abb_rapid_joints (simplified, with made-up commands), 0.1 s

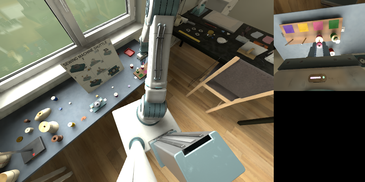R joints 27 36 6 112 -7 31 -34, 498 -177 107, 1 0 -100, -29 96 -1, 19. Torso joints 535. Base. Camera -21 124 764, 39 -18 -90, -42 -91 0
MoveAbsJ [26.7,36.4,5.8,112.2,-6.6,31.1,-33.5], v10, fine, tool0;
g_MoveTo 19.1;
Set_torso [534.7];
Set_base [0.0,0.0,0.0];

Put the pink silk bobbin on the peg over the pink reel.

MoveAbsJ [26.6,37.1,5.7,112.3,-6.7,30.3,-33.4], v30, fine, tool0;
g_MoveTo 8.5;
Set_base [0.1,0.0,0.0];
